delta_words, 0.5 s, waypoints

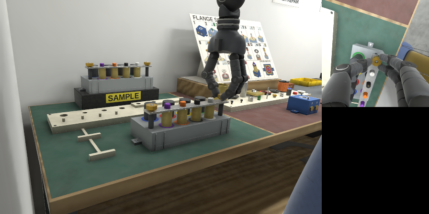R 189 145 677, 2 100 -1, 69 -2 -72, 15, tips 0 -19 176, 15 18 177, -15 17 178. Base. Camera 268, 1 28 96, 100 -4 0

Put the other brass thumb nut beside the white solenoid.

R right 2 away 1 cw 55 close 15t500509496i500490496m500492497 B500500500
